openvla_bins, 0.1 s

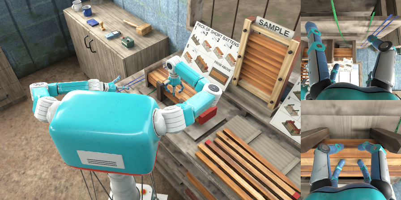R 144 -54 1647, 6 70 72, 12 -72 69, 51, tips 0 -31 122, 30 0 121, 0 33 122, -32 0 122. L -184 -60 1706, 65 9 75, -75 20 63, 100, tips 0 57 123, 90 0 114, 0 -57 123, -90 0 114. Base. Camera 2093, -6 -70 -71

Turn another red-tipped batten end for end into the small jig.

128 128 128 128 128 128 124 128 127 128 128 128 128 128 129 129 127 128 129 128 128 128 128 128 128 202 128 128 128 128 128 128 128 128 128 128 128 128 128 128 128
